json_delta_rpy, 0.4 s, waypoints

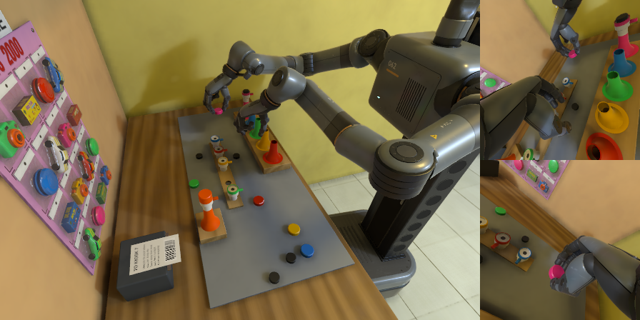R 660 -276 133, 2 -1 -100, 100 10 2, 26, tips 17 25 123, 25 68 124, 6 66 125, -13 40 60. L 561 -80 143, 0 -1 -100, -86 51 -1, 41, tips 17 -18 123, 26 -75 125, 6 -75 125, -13 -40 67. Base. Camera 702 615 626, -10 -75 -65, -99 16 -3

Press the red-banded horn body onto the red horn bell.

{"right": {"position": {"x": -69.9, "y": -48.2, "z": 57.4}, "rotation": {"roll": -0.2, "pitch": 0.3, "yaw": 8.2}, "grip": 0.11, "thumb": {"thumb_x": 1.0, "thumb_y": 11.9, "thumb_z": -3.0}, "index": {"index_x": 0.0, "index_y": -6.0, "index_z": -2.0}, "middle": {"middle_x": 0.0, "middle_y": -7.0, "middle_z": -3.0}, "ring": {"ring_x": 0.0, "ring_y": 1.0, "ring_z": -3.0}}, "left": {"position": {"x": 87.4, "y": -30.5, "z": -11.1}, "rotation": {"roll": 0.5, "pitch": 0.0, "yaw": -0.3}, "thumb": {"thumb_x": 0.1, "thumb_y": 0.5, "thumb_z": 0.0}, "index": {"index_x": -0.3, "index_y": -0.1, "index_z": 0.0}, "middle": {"middle_x": 0.0, "middle_y": -0.2, "middle_z": 0.0}, "ring": {"ring_x": 0.0, "ring_y": 0.0, "ring_z": 0.3}}}
